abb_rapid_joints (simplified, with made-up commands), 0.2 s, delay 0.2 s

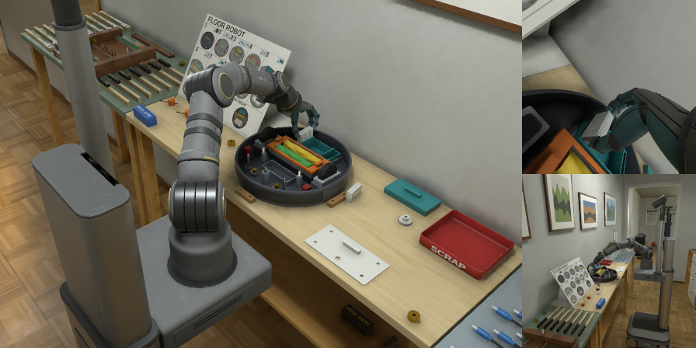R joints -50 52 -32 72 -6 28 37, 610 250 80, 7 -14 -99, 100 4 7, 48, tips 12 7 104, 17 67 105, 4 67 105. Torso joints 557. Base. Camera -392 -712 922, 53 61 -59, 76 -65 1
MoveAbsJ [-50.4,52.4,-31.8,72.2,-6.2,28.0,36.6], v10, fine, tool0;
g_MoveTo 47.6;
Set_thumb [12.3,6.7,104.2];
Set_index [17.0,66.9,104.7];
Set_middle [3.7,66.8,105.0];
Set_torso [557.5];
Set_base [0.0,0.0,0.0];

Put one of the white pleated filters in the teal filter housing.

MoveAbsJ [-44.4,55.0,-26.3,64.1,-3.7,35.5,31.3], v200, fine, tool0;
g_MoveTo 32.4;
Set_thumb [12.0,17.7,103.4];
Set_index [17.0,60.6,104.1];
Set_middle [3.7,61.5,104.5];
